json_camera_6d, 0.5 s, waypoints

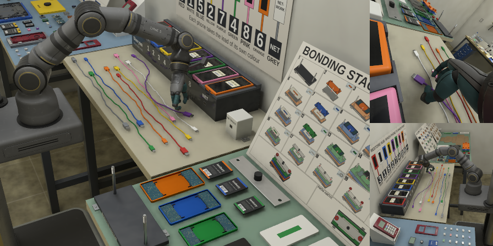R -8 -53 1531, 19 85 49, -43 52 -74, 16, tips 14 19 90, 14 59 91, 5 36 62. Base. Camera 802, 2 -84 -54
{"arm": {"position": [-0.008, -0.053, 1.531], "rotation": [0.883, 0.071, -0.465, -0.430, 0.523, -0.736], "gripper": 0.016, "thumb": [0.014, 0.019, 0.090], "index": [0.014, 0.059, 0.091], "middle": [0.005, 0.036, 0.062]}, "base": [0.000, 0.000, 0.000]}

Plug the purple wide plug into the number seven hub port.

{"arm": {"position": [-0.008, -0.053, 1.531], "rotation": [0.882, 0.071, -0.466, -0.431, 0.523, -0.736], "gripper": 0.006, "thumb": [0.014, 0.026, 0.089], "index": [0.015, 0.049, 0.089], "middle": [0.006, 0.036, 0.061]}, "base": [0.000, 0.000, 0.000]}
